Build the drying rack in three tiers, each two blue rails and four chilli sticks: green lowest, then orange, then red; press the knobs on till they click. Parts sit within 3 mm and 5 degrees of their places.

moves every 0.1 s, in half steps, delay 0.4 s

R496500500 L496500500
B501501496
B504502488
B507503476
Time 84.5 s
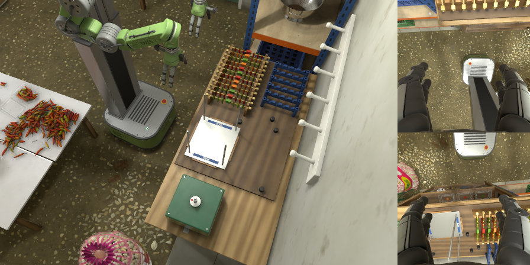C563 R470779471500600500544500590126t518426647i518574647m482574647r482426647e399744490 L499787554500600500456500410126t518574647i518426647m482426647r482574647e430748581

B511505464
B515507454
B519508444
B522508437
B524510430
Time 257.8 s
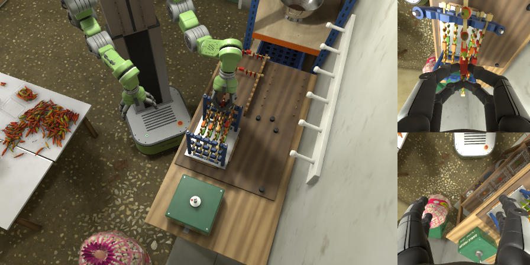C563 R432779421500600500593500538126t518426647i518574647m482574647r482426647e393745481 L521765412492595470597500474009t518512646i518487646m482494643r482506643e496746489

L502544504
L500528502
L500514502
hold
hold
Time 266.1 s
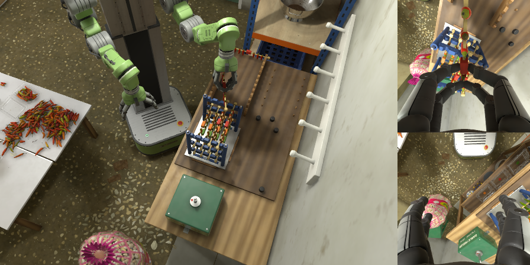C563 R432779421500600500593500538126t518426647i518574647m482574647r482426647e393745481 L523761434500595469600500499008t518512646i518488646m482495644r482506644e491749508

L473546451496522502500
L489554480498512502500
L498558498498504500500
L500556504
L500542504
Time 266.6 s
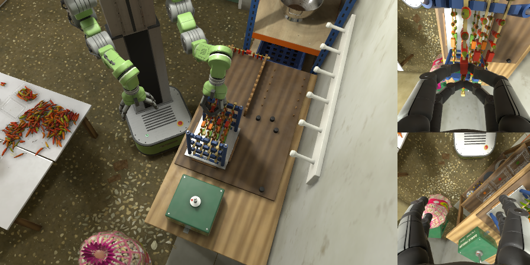C563 R432779421500600500593500538126t518426647i518574647m482574647r482426647e393745481 L510768409489595471594500465008t518512646i518488646m482495644r482506644e492748490

L500528502
hold
L500502502
hold
hold
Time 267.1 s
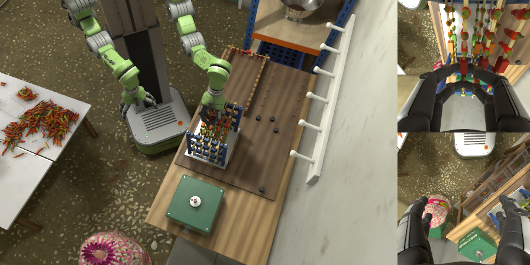C563 R432779421500600500593500538126t518426647i518574647m482574647r482426647e393744481 L509782408488595470593500463008t518512646i518488646m482495644r482506644e491756491

Lt500493497i500510496m500507497r500493497
L498500502t500499500i500501500m500501500r500499500
L498498502t500501500i500499500m500499500r500501500
L498494502t500502500i500499500m500498500r500501500
L500478502t500502500i500498500r500502500
L502462504m500499500
L507462524500494500500
L517470549500486500500m500495501r500504501
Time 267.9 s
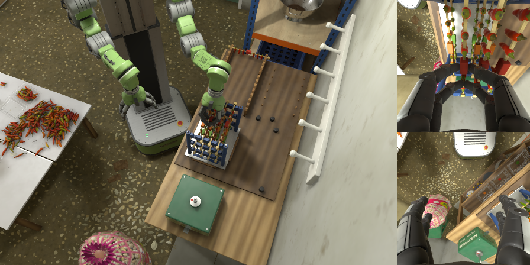C563 R432779421500600500593500538126t518426647i518574647m482574647r482426647e393744481 L509783408488595470593500463012t518514647i518486646m482493645r482507644e491756491

L530474577500478500500m500493502r500506502
L541476599500470500500t500501500r500506502
L547484611500464500500m500496501
L549494616502462500500
L549506614502464500500i500499500m500498500r500502500
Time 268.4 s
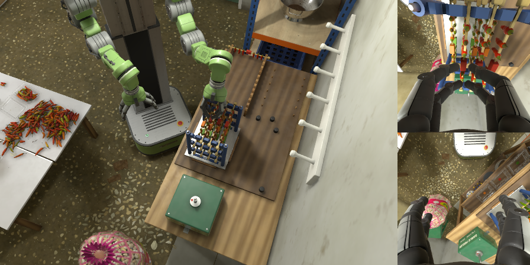C563 R432779421500600500593500538126t518426647i518574647m482574647r482426647e393744481 L511776413490595470595500467015t518515647i518484646m482491645r482509645e491755493

L549514612502464500500
L549524612502462500500r500501500
L547530611502464500500
L547536609502464500500
L547540609502462498500
